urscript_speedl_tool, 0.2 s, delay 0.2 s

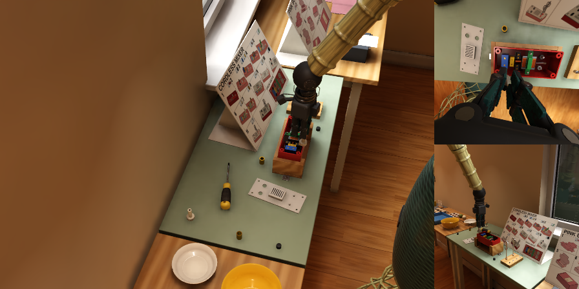R 228 1209 1148, -1 100 -1, 49 1 87, 11. Base. Camera 1393, -3 74 67, 100 4 0

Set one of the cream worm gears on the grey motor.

speedl(in_tool([0.078, 0.181, 0.055, 0.02, -0.01, 0.11]), a=5)
rq_move(237)
set_base([0.000, 0.000, 0.00])
